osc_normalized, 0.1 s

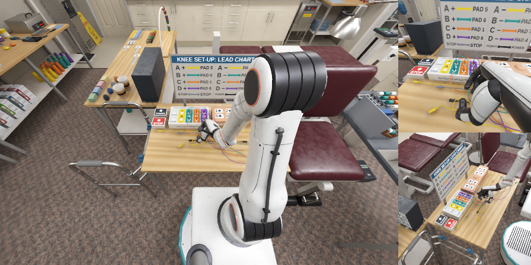R 529 161 118, 10 52 -85, 98 -20 -1, 17, tips 24 38 155, 25 92 157, 8 61 105, -14 57 94, -30 55 84. Base. Head 0 54. Camera 14 157 864, 58 0 -81, 0 -100 0

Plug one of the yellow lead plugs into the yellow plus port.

[0.030, 0.019, 0.000, -0.003, 0.006, -0.069, 0.81, 0.000, 0.000, 0.000, -0.002, -0.016, 0.001, 0.000, 0.000, 0.000, 0.000, 0.000, 0.000, 0.000, 0.000, 0.000, 0.000, 0.000, 0.000, 0.000, 0.000]
